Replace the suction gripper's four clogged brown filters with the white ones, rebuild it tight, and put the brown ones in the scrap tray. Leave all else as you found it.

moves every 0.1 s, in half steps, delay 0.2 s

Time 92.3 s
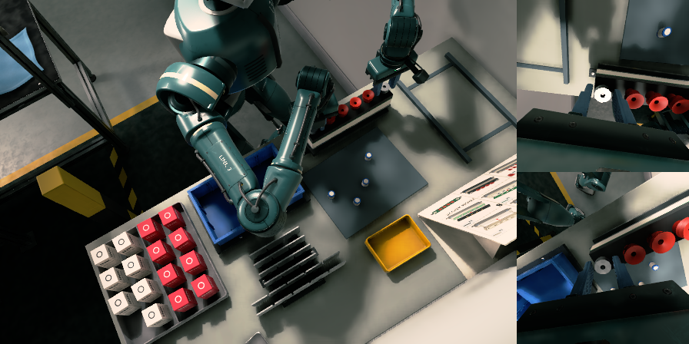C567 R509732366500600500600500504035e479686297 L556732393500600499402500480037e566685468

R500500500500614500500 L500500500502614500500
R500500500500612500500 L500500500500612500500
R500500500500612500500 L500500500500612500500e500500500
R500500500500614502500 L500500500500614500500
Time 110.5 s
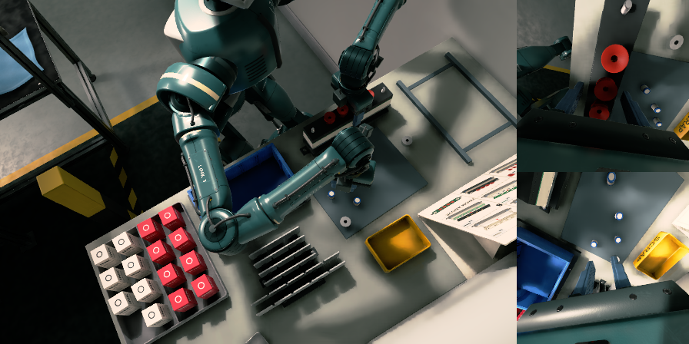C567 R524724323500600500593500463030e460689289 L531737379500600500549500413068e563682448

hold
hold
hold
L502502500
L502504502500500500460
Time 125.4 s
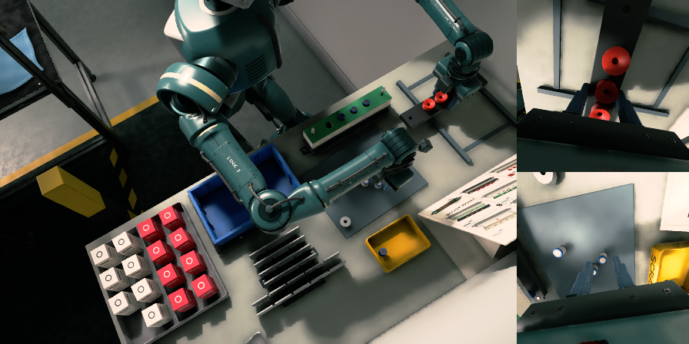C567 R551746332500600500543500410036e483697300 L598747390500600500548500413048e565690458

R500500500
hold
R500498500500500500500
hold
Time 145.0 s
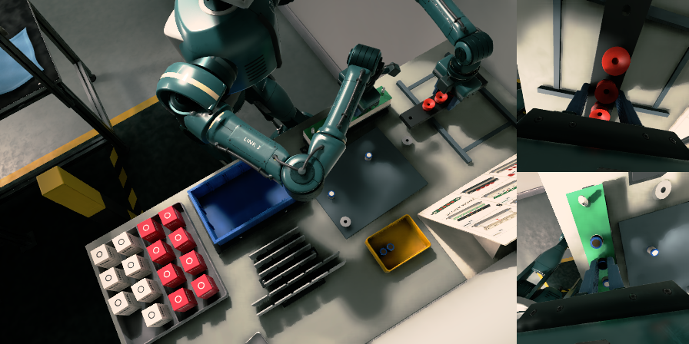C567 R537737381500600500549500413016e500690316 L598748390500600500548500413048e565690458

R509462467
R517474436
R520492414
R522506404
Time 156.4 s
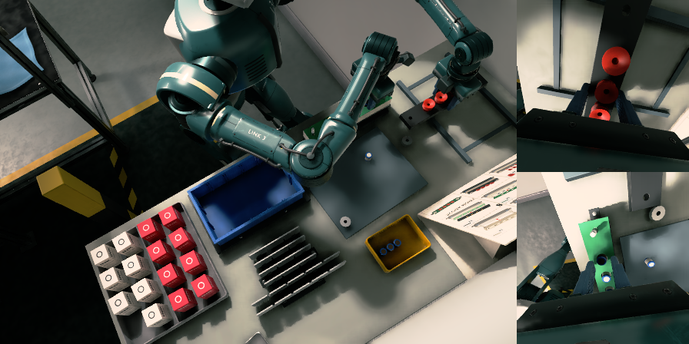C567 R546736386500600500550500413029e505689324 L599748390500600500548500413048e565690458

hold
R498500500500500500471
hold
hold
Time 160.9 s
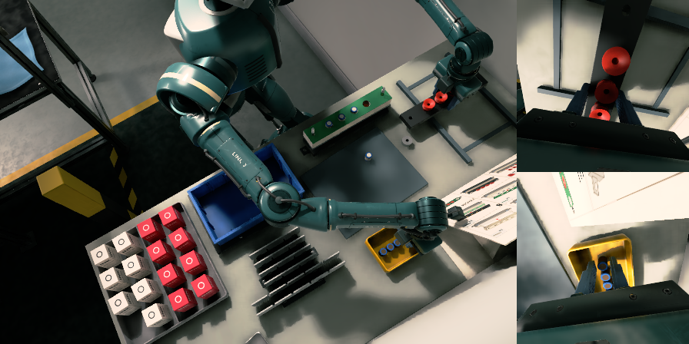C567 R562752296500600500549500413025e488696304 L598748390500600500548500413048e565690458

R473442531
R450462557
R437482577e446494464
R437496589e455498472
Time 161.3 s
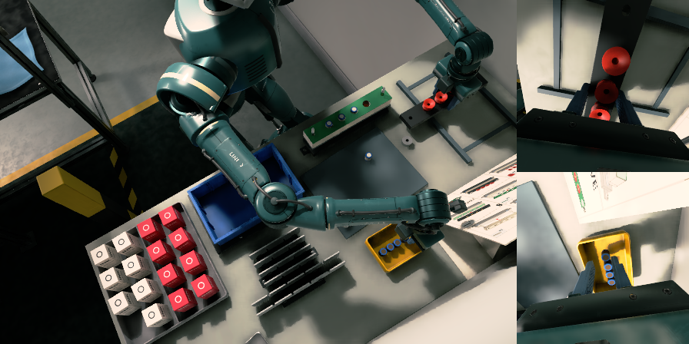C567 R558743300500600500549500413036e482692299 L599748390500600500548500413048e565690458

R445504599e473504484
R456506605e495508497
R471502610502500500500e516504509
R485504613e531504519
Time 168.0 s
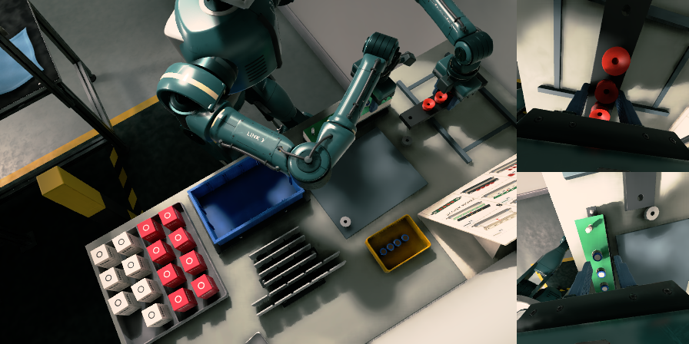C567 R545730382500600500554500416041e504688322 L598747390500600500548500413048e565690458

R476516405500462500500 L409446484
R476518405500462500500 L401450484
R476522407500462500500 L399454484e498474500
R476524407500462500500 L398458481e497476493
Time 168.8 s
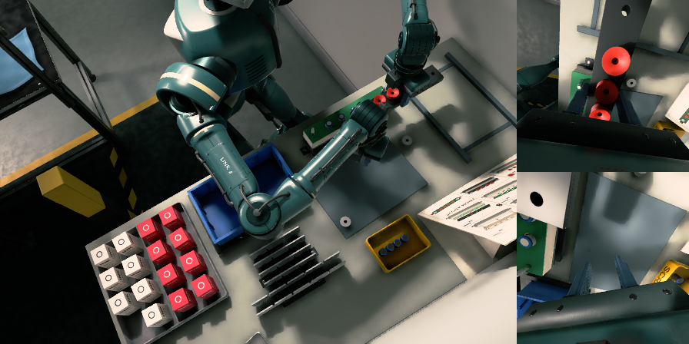C567 R535737343500600501590501456041e479692297 L560728384501600500549500413048e565680460

R476524405500462500500 L396496481e492492458
R478524408500462500500 L415504487e493498464
R479524412500464500500 L438508492e493498472
R480524427498470500500 L468506496
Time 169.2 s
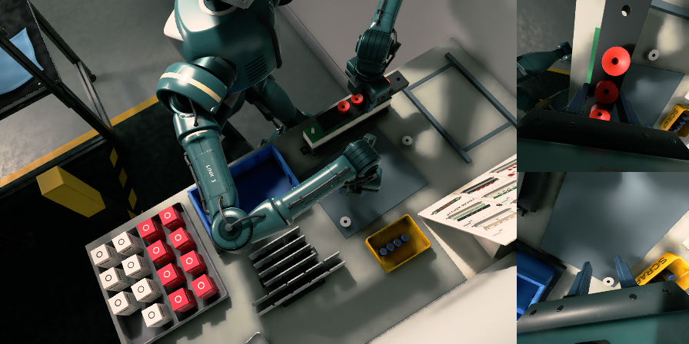C567 R529744320500600501599500487041e461694289 L535727380501600500548500413048e563677450

R485520444498470500500
R494512470500446500500
R498504489500416500500
R500500498500400500500e502494500
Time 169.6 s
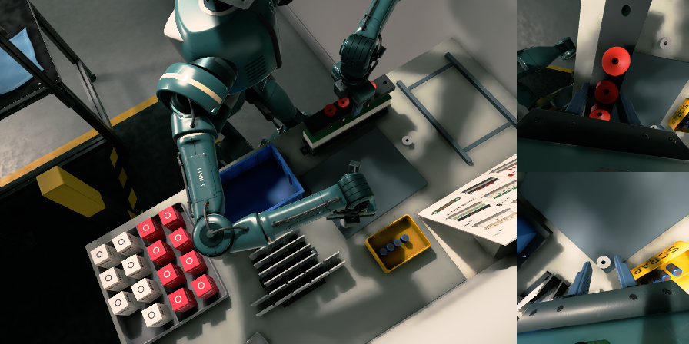C567 R526748308500600500599500516041e454695288 L531728380500600500548500412048e563677448

R500498500500398500500
R500500502500398500500
R500502502500398500500
R500500500500398500500
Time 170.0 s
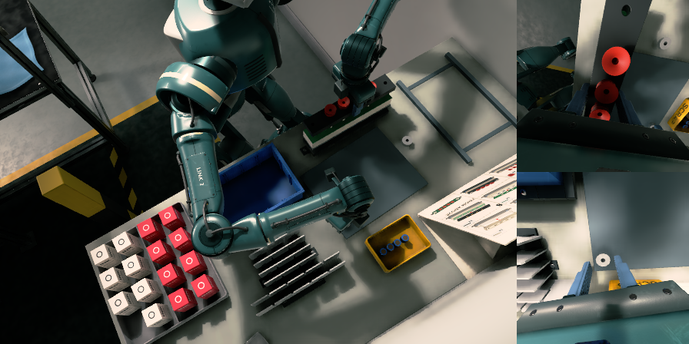C567 R526748307500600500569500572041e454694288 L531728380500600500548500413048e563677448

R500498500500404500500e500494500
R500500500500440500500
R500500500500478498500
hold
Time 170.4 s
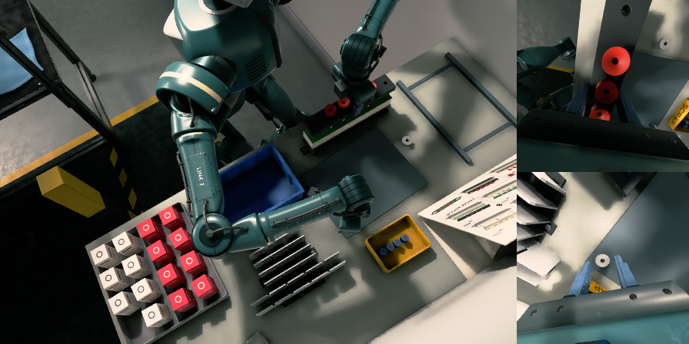C567 R526748308500600499503501600041e454694288 L531727380500600500548500413048e563677448

hold
L500506500
L500514498
L500520500
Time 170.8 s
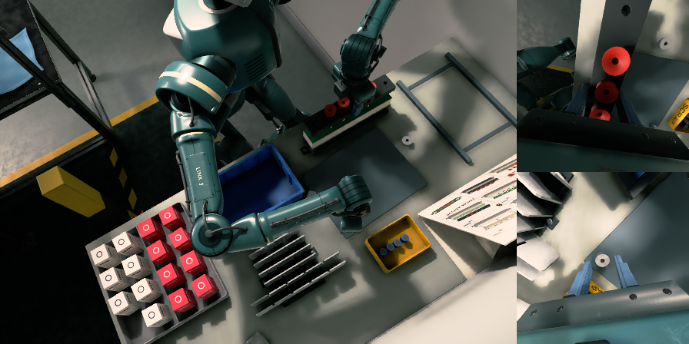C567 R526748308500600500502500600041e454694288 L531728380500600500548500413048e563677448

L500520500
L500520500
L500518500
L498510500
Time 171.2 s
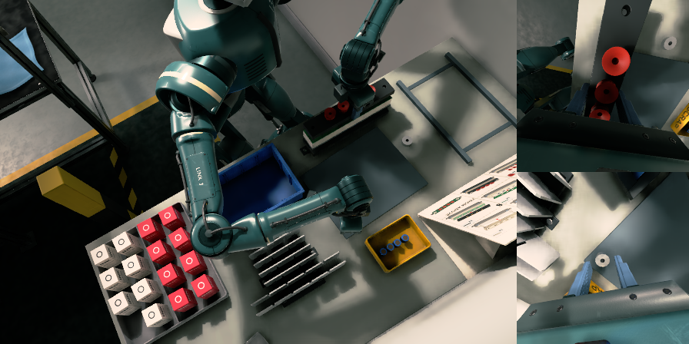C567 R526748308500600500502500600041e454694288 L532733380500600500548500413048e563680448

hold
L500498500
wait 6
L502504502
L502510502
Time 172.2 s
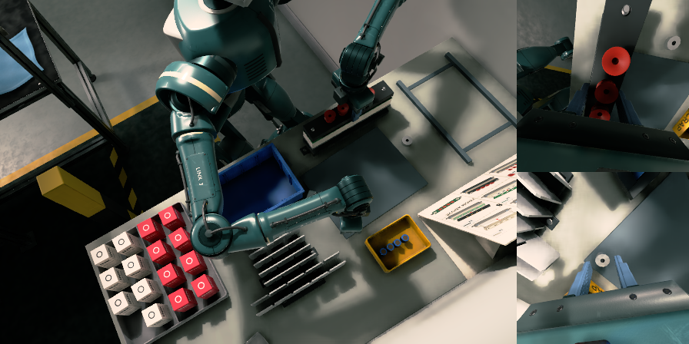C567 R526748308500600500502500600041e454694288 L531734380500600500548500413048e563680448

L500514500
L498512500
L498508500
L500502500
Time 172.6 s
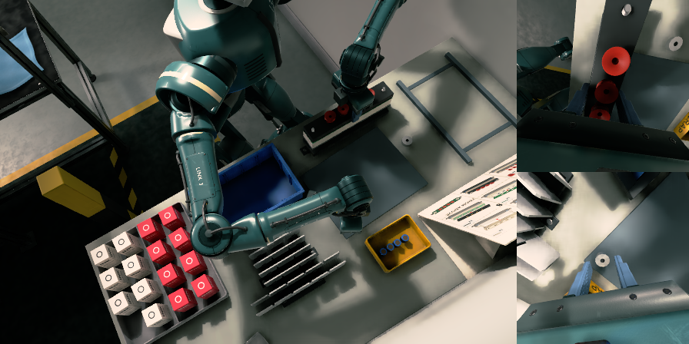C567 R526748308500600500502500600041e454694288 L532737380500600500548500413048e563682448

hold
hold
L500502500500500500518
hold
hold
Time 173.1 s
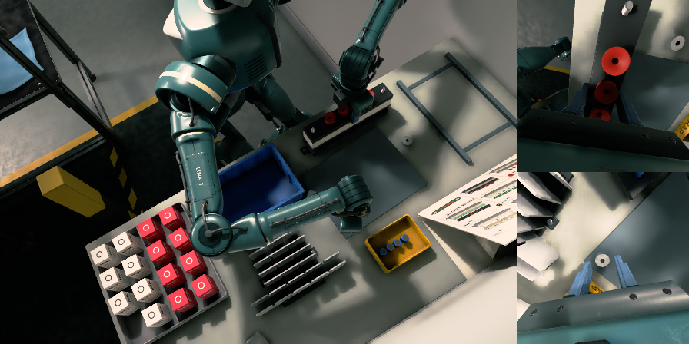C567 R526748308500600500502500600041e454694288 L532737380500600500549500413048e563682448

hold
hold
hold
hold
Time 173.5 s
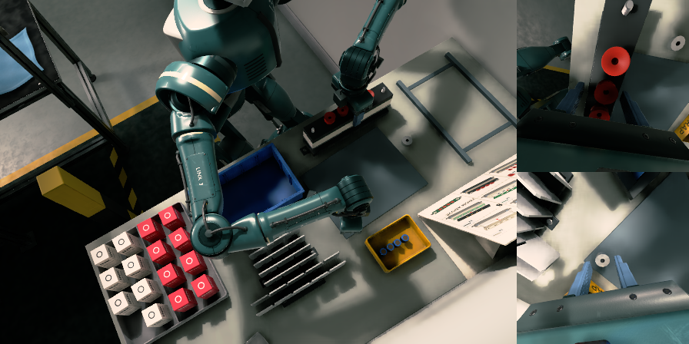C567 R526748308500600500502500600041e454694288 L532738380500600500549500413066e563682448

hold
L500462500
L502426498500500500476
L513412495500498500500
L531424488500494500500
L562458478500490500500
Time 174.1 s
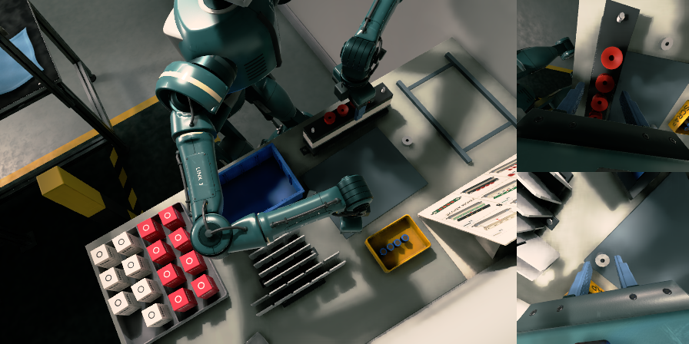C567 R526748308501600500502500600041e454694288 L533725379500600500549500413055e563676448

L586496467500486500500e498498491
L595530464500486500500e498510487
L590550467500486500500
L579568471500488500500
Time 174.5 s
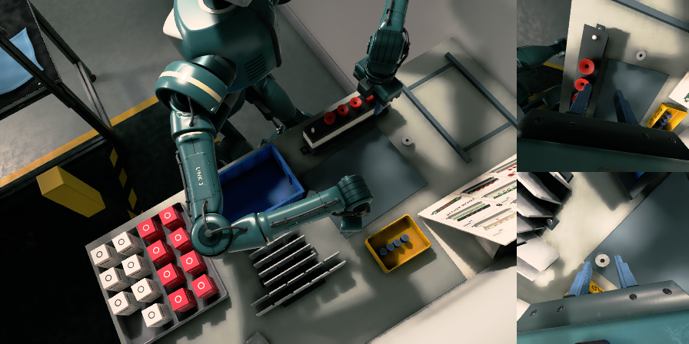C567 R526748308500600500502500600041e454694288 L549722373500600500557500418042e562675447

L571580474500490498500
L562586476498490498500
L558586477498492498500
L546574483500494498500
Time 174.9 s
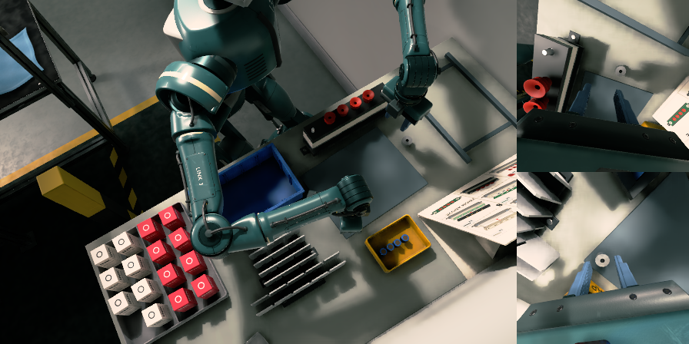C567 R526748308500600500502500600041e454694288 L564738367499600500563501423042e562684442

L533556488500494498500
L516532493
L505512497
hold
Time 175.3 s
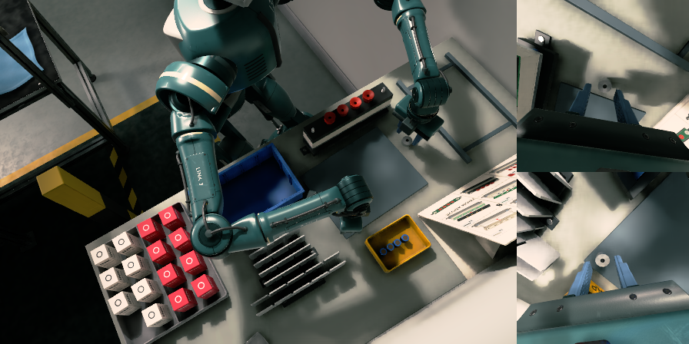C567 R526748308500600500502500600041e454694288 L571750364500600501567501425042e560690438

hold
hold
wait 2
R500516500 L500516500
R500530500 L500530500
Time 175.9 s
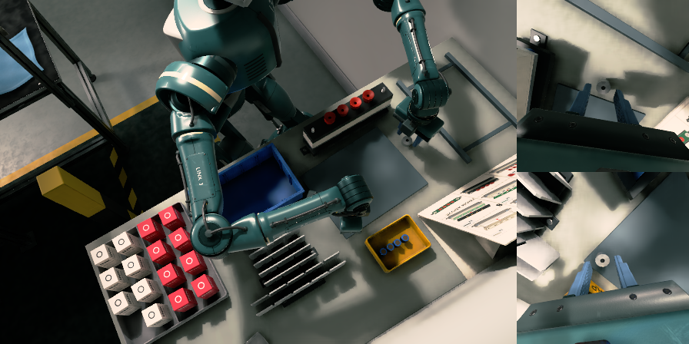C567 R526748308500600500502500600041e454694288 L571750364500600500566500425042e560690438

R500536498 L500536500
R500528498 L500530500e498510500
R500516500 L500516500e499504496
L500504500e500498500
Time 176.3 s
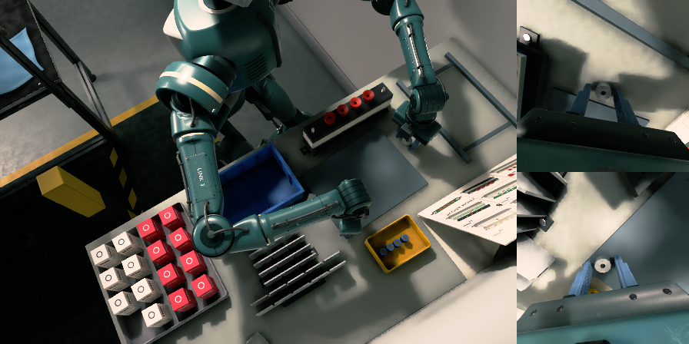C567 R526754307500600500502500600041e454696288 L572756364500600500566500425042e560693438

R500502500 L500500500
R500500500500500500460 L500500500500500500460
L500498500500500500460
L500500500500500500463
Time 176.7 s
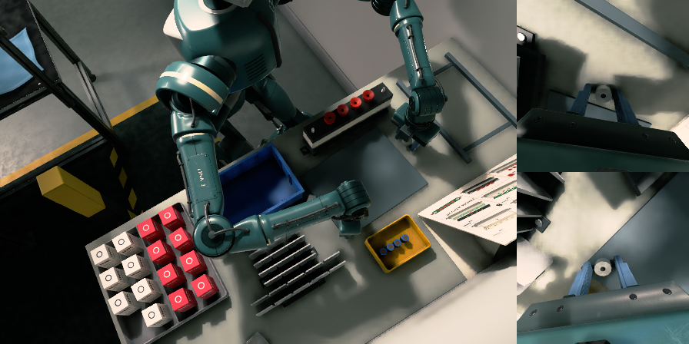C567 R526755307500600500502500600040e454697288 L572757364500600500566500425037e560693438

hold
hold
hold
hold
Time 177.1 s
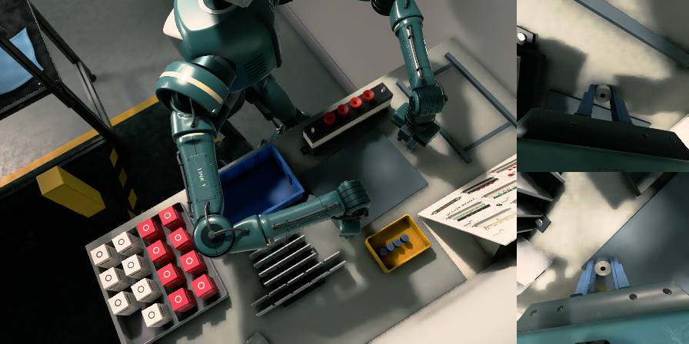C567 R526755307500600500502500600027e454697288 L572757364500600500566500425027e560693438

hold
R494474521500492500500 L493466513500498500500
R487450544502482500500 L484432529500494500500
R480442569500472500500 L474414548498488500500
R472450586500466502500 L465416560500486502500e517454565
R471454594500464502500 L464418566500486502500e514452570
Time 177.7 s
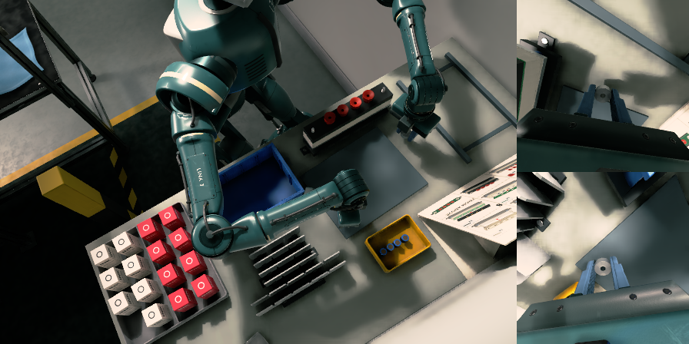C567 R524747316501600500490500600027e454694288 L568746370501600500570499428027e563688445

R471452594502462500500 L462420568502484502500
R473452594502462500500 L459430573502482502500
R470456596502462502500 L459450573502482500500
R473454594500464500500 L468480557500488500500
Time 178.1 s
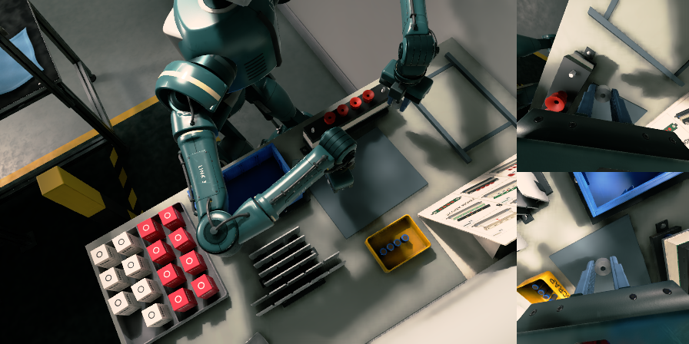C567 R517737336500600500463500593027e460691289 L560729384500600499577500437027e565679460

R471456594500464500500e561474521 L481506535500492502500
R471460590502464500500e564472527 L491512516502496502500e500508512
R475466585502466502500 Le500498502
R481486563502476502500 L500500500
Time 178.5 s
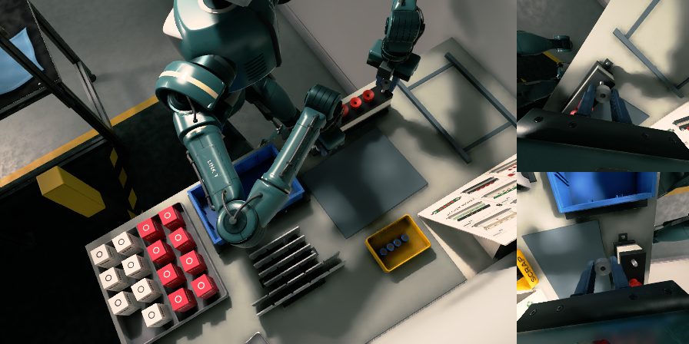C567 R511728356501600499439501580027e472686294 L556728393500600500582500442027e565679468

R488508538502486500500
R495514515
R499506504500498500500
hold
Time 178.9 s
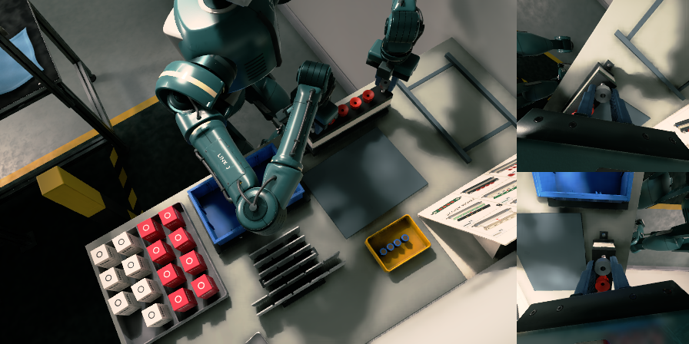C567 R509727365500600500430500571027e479685297 L556728393500600500581500442027e565678468

hold
hold
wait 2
R500508500 L500508500
R500518500 L498516500
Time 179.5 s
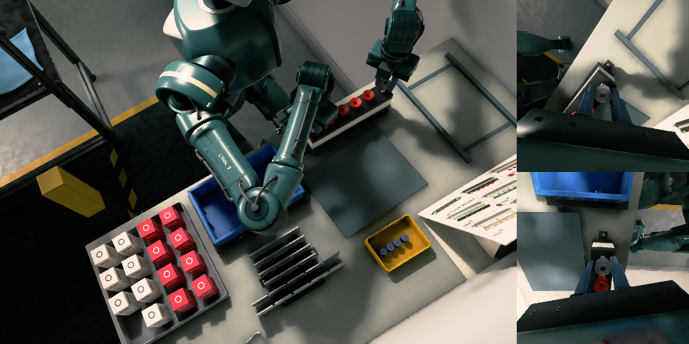C567 R509727366500600500430500571027e480685298 L556728393500600500581500442027e565678468

R500522500 L498522500
R498518500 L500518500
R500512500 L500512498
hold
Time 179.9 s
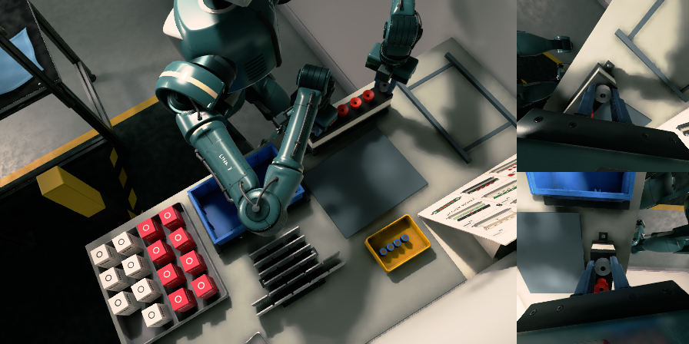C567 R508731365500600500430500571027e480687298 L556731393500600500582500442027e565679468

hold
R502502500
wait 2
R502504500500546500500 L498502498500546500500
R502504500500592500500 L498502498500594500500
R502504500500612500500 L498502498500614500500
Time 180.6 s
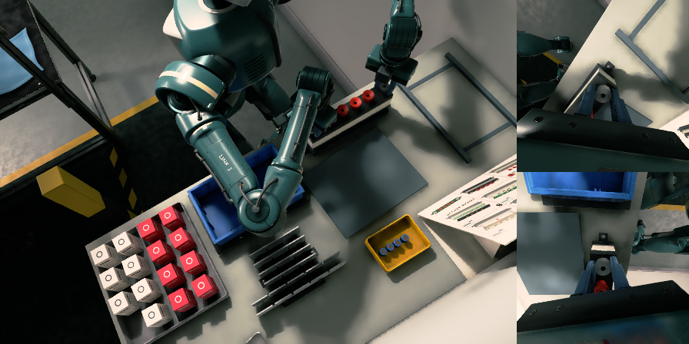C567 R508732365500600499432500573027e479688297 L556732393500600500580500439027e566680468

R502504500500616500500 L498502498500614500500e500502500
R502504500500616500500e498490500 L498500498500614500500
R502504500500614500500 L498500498500616500500
R502504500500614500500 L498500498500616500500
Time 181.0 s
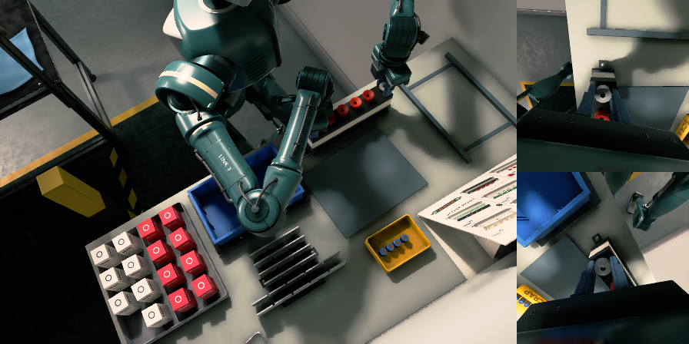C567 R508732366500600500507500600027e479687297 L556732393500600500511500401027e566681468

R502502498500616500500 L498500498500614500500
R502502498500616502500e498488500 L498500498500614500500
R500502498500616502500 L498500498502616500500e500502498
R500502498500616502500 L498500498502616500500
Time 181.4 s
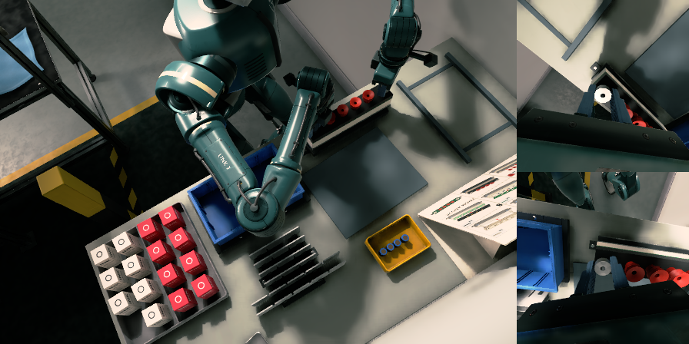C567 R508732366500600500578500562027e479685297 L556732393500600500434500425027e566683468

R500502498498614502500 L498500498500616500500
R500502498500614502500 L498500498500614500500
R500502498500614502500 L498500498500614500500e500500500
R500502498500614502500 L498500498500614500500
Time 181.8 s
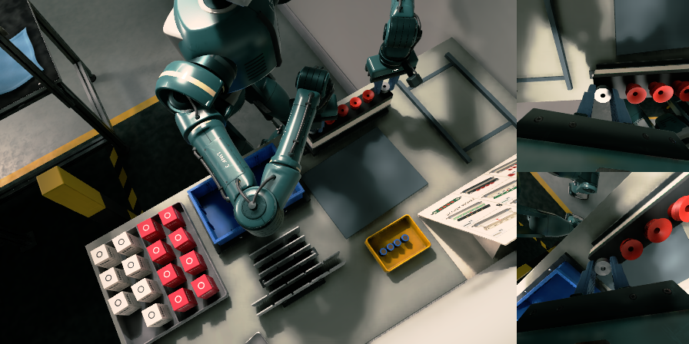C567 R509732366501600500599499483027e478683297 L556732393500600500400500500027e566684468

R500502498500614502500 L498500498500616500500
R498502498500614502500 L498500498500616500500
R498502498500614502500e498486500 L498500498500616500500e499500496
R498502498500614502500 L498500498500616500500
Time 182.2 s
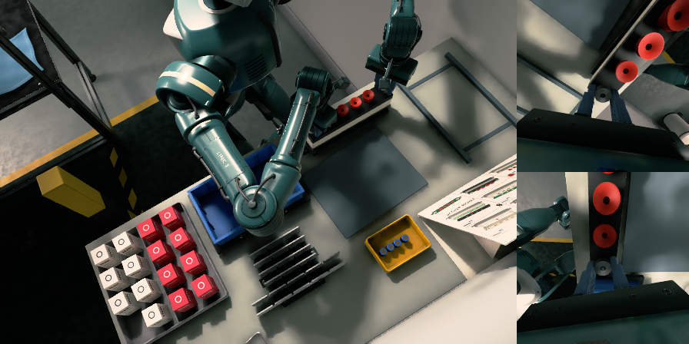C567 R509732366501600500554499416027e478682297 L556732393500600500433500574027e566685468

R498502500500614502500 L498500498500614500500
R498502500500614502500 L498500498500614500500
R498502500502614502500 L498500498500616500500e500496500
R498502500500614502500 L498500498500616500500
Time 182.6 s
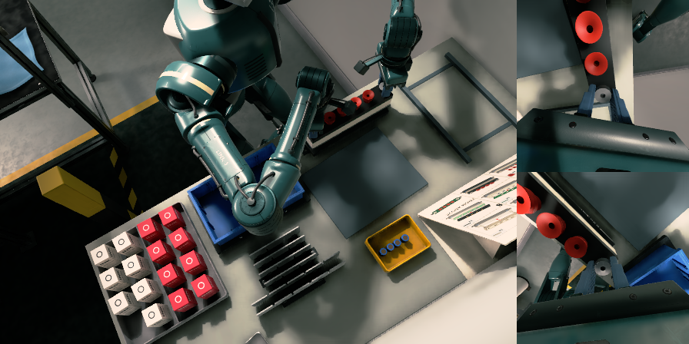C567 R509732366501600500483500401027e478680297 L556732393500600500499500600027e566685468

R498502500500614502500e498486500 L498500498500614500500
R500502500500612500500 L498500498500614500500
R500502500500606500510 L498500498500608500510
R500502500500568502509 L498500498500570500509
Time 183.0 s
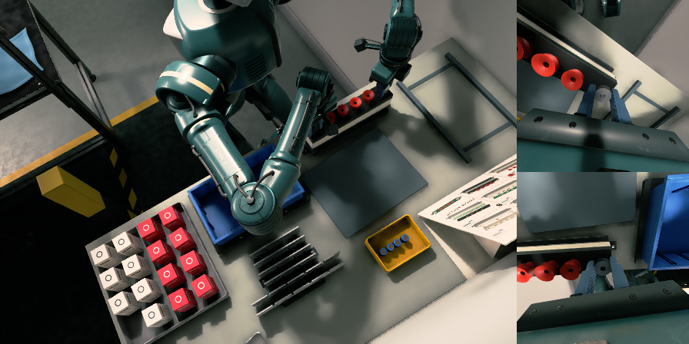C567 R509732365500600500410500456027e478677297 L556732393500600500580500560027e566686468

hold
R500500500500504500500
hold
hold
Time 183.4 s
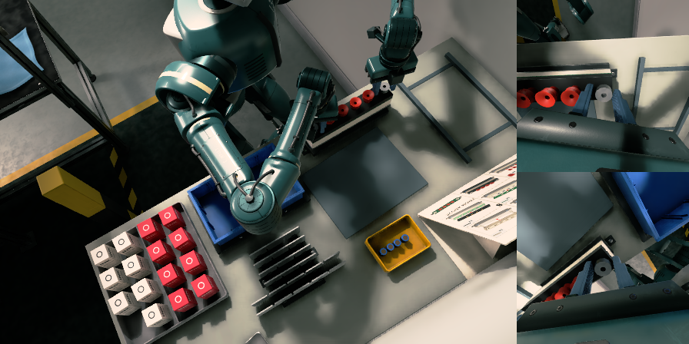C567 R509732365500600500400500495036e478676297 L556732393500600500597500522036e566686467

R500500500500452500500 L500500500500454500500
R500498500500406500500e500506498 L500500500500408500500
R500500500500388498500 L500500500500388500500e500490502
R500500500500388498500 L500500500500388500500
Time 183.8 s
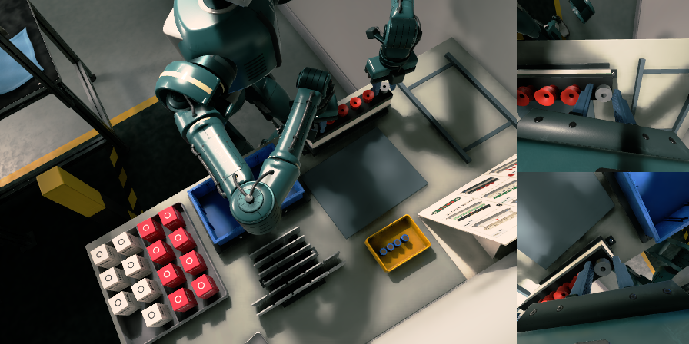C567 R508732365500600500404500472036e478677297 L556732393500600500590500544036e566686467

R500500500500386500500 L500500500500386500500
R502500500500386500500e502504500 L500500500500386500500
R500500500500388500500 L500500500500388498500
R500500500500388500500 L500500500500388500500
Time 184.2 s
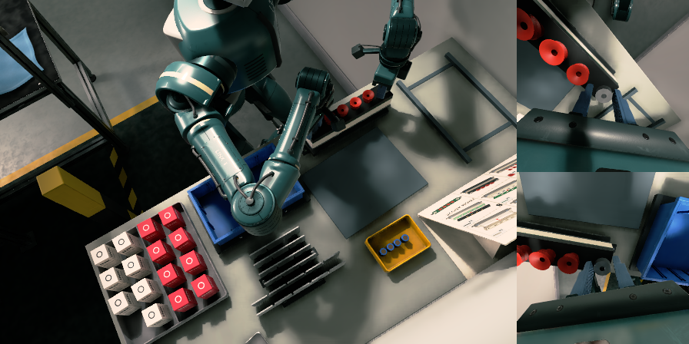C567 R508732365500600500447500415036e478679297 L555732393500600500538500593036e566685468

R500500500500386500500 L500500500500386500500e500496500
R500500500500386500500 L502500500500386500500
R500500500502386500500 L500500500500386500500e500490502
R500502500502386500500 L500500500500386500500
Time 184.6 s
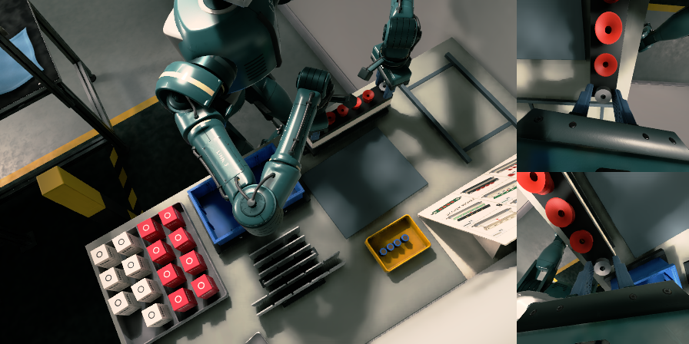C567 R509732365500600500537500407036e478681297 L556732393500600500448500585036e566685468

R500500500500386500500 L500498500500386500500
R500500500500386498500e502502502 L500500500500388500500
R500500500500388498500 L500502500500388500500
R500500500500388500500 L500500500500386500500e500496500
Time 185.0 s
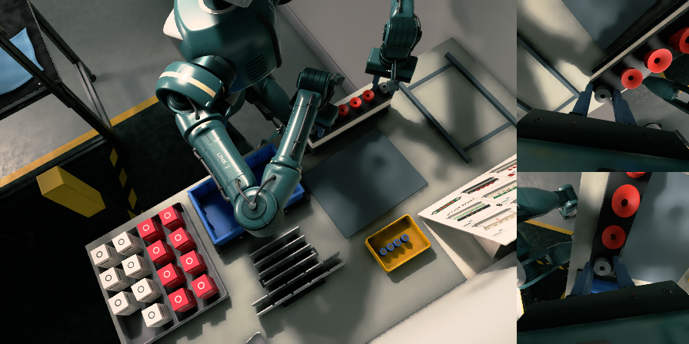C567 R509732365500600500594500466036e479683297 L556732393500600500402500518036e566684468

R500500500500386500500 L500500500500386500500
R500500500500386498500 L500500500500386500500e500492502
R500500500500386498500 L500500500500386500500
R500500500500388500500 L500498500498388500500
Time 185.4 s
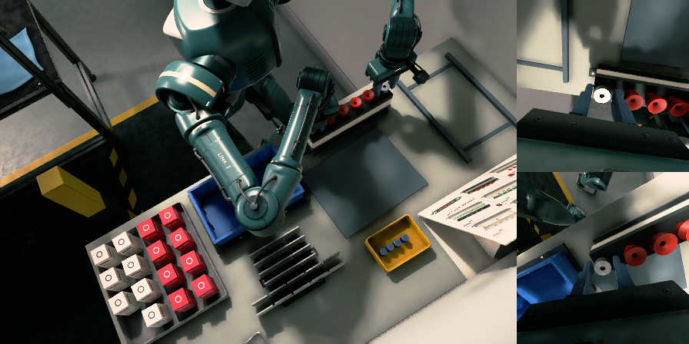C567 R509732365500600500593500537036e479684297 L556732393500600500415500448036e566683467

R500500500500388500500 L500500500498388500500
R500500500502386500500e500504500 L500502500500386500500e500492502
R500500500502386500500 L500500500500386500500
R500500500500388498500 L500498500500388500500
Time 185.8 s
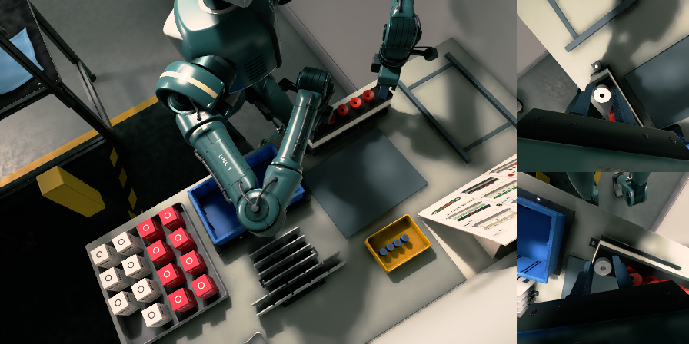C567 R509732365500600500525500597036e479687297 L556732393500600500492500400036e566682468

R500500500500386498500 L500500500500386500500
R500500500500394500500 L500500500500394500500e500490502
R500500500500434500500 L500500500500434500500
R500500500500476500500 L500500500498476500500
